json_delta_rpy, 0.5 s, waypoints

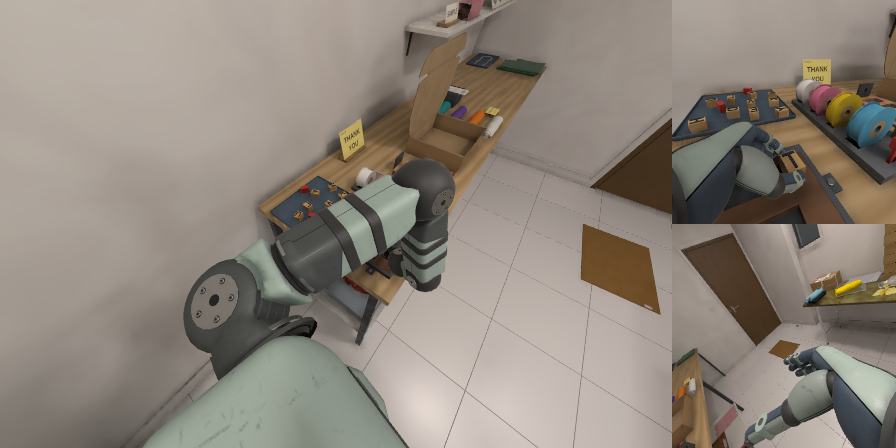R 460 -227 385, 68 66 -33, 61 -75 -24, 81, tips 13 -10 103, 18 89 104, 3 90 105, -11 90 102. L 516 275 33, 74 14 -65, 19 -98 0, 14, tips 14 -22 104, 12 -59 105, 5 -38 53, -8 -36 47. Base. Head 49 51. Camera 103 56 621, 40 47 -78, 76 -65 0

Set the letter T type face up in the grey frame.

{"right": {"position": {"x": 0.0, "y": 0.2, "z": 0.0}, "rotation": {"roll": 0.0, "pitch": -0.1, "yaw": 0.0}}, "left": {"position": {"x": 2.3, "y": 0.3, "z": -5.1}, "rotation": {"roll": 0.0, "pitch": 0.1, "yaw": 0.0}, "grip": 0.00, "thumb": {"thumb_x": 0.4, "thumb_y": -15.0, "thumb_z": -4.0}, "index": {"index_x": 2.8, "index_y": 15.1, "index_z": -4.1}, "middle": {"middle_x": 0.0, "middle_y": 0.5, "middle_z": 0.7}, "ring": {"ring_x": 0.0, "ring_y": 0.0, "ring_z": -0.1}}, "base": {"forward": 0.1, "left": -0.2, "turn_left": 0.0}}
